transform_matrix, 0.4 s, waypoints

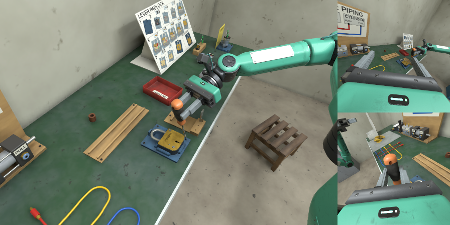R 449 -378 201, 55 74 -38, 76 -64 -14, 32. L 506 68 316, 42 -90 -7, -89 -43 15, 110. Base. Camera 410 115 675, 10 -71 -70, -98 -21 7
right matrix: 0.344 0.759 0.552 0.449 0.212 -0.636 0.742 -0.378 0.915 -0.138 -0.379 0.201; gripper: 0.032
left matrix: 0.166 -0.892 0.420 0.506 -0.002 -0.426 -0.905 0.068 0.986 0.149 -0.073 0.316; gripper: 0.110
base: 0.000 0.000 0.000

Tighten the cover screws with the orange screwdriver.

right matrix: 0.277 0.898 0.340 0.450 0.291 -0.416 0.861 -0.379 0.916 -0.140 -0.377 0.201; gripper: 0.000
left matrix: 0.165 -0.892 0.420 0.506 -0.001 -0.426 -0.905 0.068 0.986 0.149 -0.071 0.316
